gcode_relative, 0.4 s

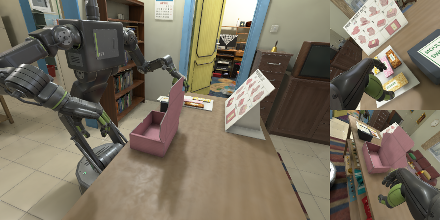R 411 -394 926, 5 7 -100, 57 82 9, 31, tips 15 23 124, 21 70 125, 4 70 125, -13 70 121, -27 72 109. L 402 329 851, 5 0 -100, -99 -15 -5, 69, tips 15 -6 124, 23 -88 125, 6 -91 125, -10 -40 66, -21 -39 60. Base. Camera 806 -679 1240, -40 80 -45, 88 47 5

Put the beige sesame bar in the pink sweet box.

T1 G91 G1 X0.0 Y0.0 Z0.0 A0.0 B0.0 C0.0 S31.2
T2 G91 G1 X-3.3 Y9.6 Z-31.9 A-0.3 B2.2 C0.9 S54.9
T2 M100 (thumb) 0.0 -5.0 -0.2
T2 M100 (index) 0.1 1.3 -0.2
T2 M100 (middle) 0.0 2.5 0.0
T2 M100 (little) -0.2 0.0 -1.0
